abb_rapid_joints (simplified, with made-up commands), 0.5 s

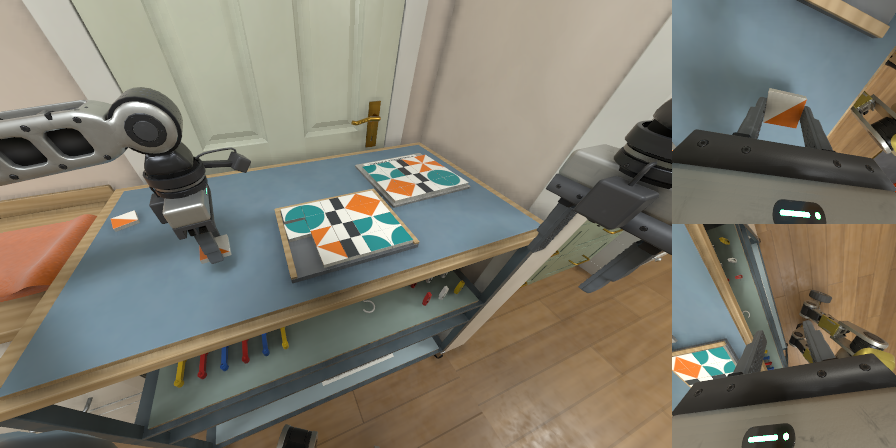R joints 97 60 -72 123 -73 108 -53, 339 -229 153, 0 0 -100, -87 -49 0, 52. L joints 101 70 -94 124 97 -94 0, 351 275 74, -1 1 -100, -81 -59 0, 47. Torso joints 388. Base. Head 10 42. Camera 122 15 368, 73 13 -67, 17 -98 0
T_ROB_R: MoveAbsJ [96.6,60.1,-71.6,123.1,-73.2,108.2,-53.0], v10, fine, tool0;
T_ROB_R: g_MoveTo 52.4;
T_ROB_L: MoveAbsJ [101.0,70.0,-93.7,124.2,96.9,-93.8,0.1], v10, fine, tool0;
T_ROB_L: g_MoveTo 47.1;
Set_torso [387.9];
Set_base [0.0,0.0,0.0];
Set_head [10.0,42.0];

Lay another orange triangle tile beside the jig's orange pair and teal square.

T_ROB_R: MoveAbsJ [96.7,60.0,-71.5,123.0,-73.1,108.3,-53.0], v10, fine, tool0;
T_ROB_L: MoveAbsJ [99.8,45.9,-93.4,116.4,97.6,-90.5,11.5], v300, fine, tool0;
T_ROB_L: g_MoveTo 37.3;
